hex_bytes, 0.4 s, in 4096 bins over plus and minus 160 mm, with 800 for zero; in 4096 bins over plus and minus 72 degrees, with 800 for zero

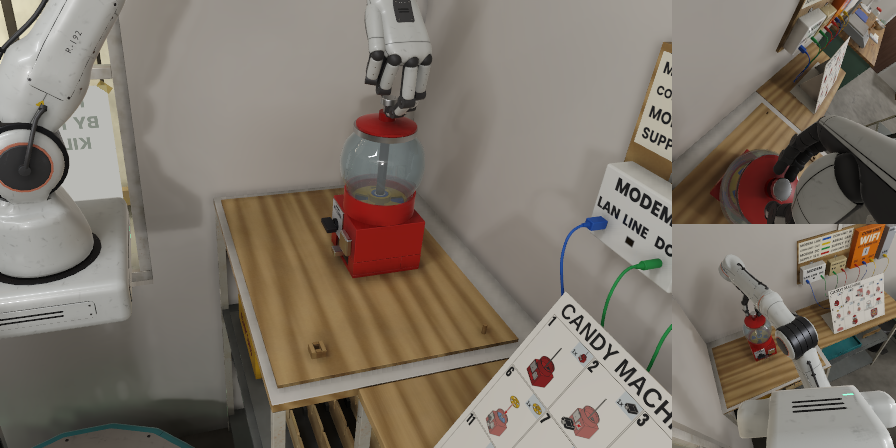R 119 344 1052, -14 94 30, 35 33 -87, 38, tips 21 36 176, 33 96 177, 9 96 178, -14 56 92, -30 56 84. Base. Camera 701, 3 51 86, 100 -5 0

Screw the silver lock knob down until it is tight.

8067E18047FA64E310B74800800800800800800800800800800800800800800800800800800
